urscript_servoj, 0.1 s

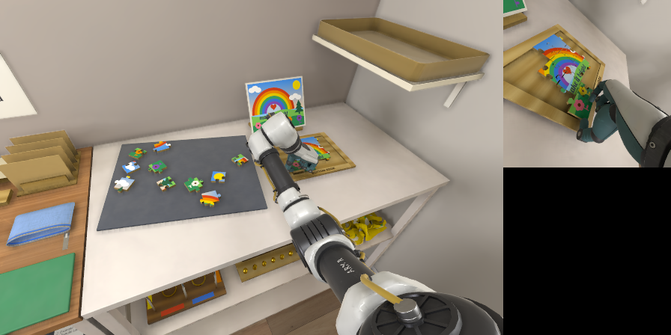R joints 39 27 67 -15 -105 88, 485 -553 18, 0 0 -100, -31 -95 0, 24, tips 16 20 107, 17 73 107, 6 45 63, -10 42 56, -22 41 51. Torso joints 275. Base. Head -35 38. Camera 108 -55 579, 58 -45 -68, -58 -81 5
servoj([0.6892, 0.4763, 1.1709, -0.2657, -1.8321, 1.5281])
rq_move(192)
set_thumb([0.016, 0.020, 0.107])
set_index([0.017, 0.073, 0.107])
set_middle([0.006, 0.045, 0.063])
set_ring([-0.010, 0.042, 0.056])
set_little([-0.022, 0.041, 0.051])
set_torso([0.275])
set_base([0.000, 0.000, 0.0000])
set_head([-0.6185, 0.6702])

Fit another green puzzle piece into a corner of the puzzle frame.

servoj([0.6870, 0.4749, 1.1641, -0.2655, -1.8234, 1.5318])
rq_move(232)
set_thumb([0.017, 0.033, 0.103])
set_index([0.019, 0.061, 0.103])
set_middle([0.006, 0.044, 0.063])
set_ring([-0.011, 0.042, 0.056])
set_little([-0.021, 0.041, 0.051])
set_base([0.000, 0.000, -0.0003])
